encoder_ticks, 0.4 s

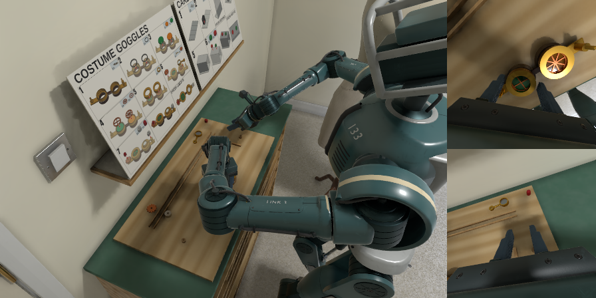R joints 58 57 -85 110 22 -59 -102, 529 -267 85, 68 -6 -73, -8 -100 0, 34. L joints 78 15 -103 82 80 -73 -158, 461 25 49, -1 0 -100, -74 -67 1, 67. Torso joints 442. Base. Camera 196 625 911, 27 -65 -71, -92 -39 0
2710,2701,1076,3299,2297,1378,886,34,2932,2213,880,2980,2962,1218,254,67,442,0,0,2048

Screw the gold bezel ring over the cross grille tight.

2708,2700,1075,3297,2294,1380,888,34,2956,2219,882,2997,2982,1208,270,67,444,0,0,2048
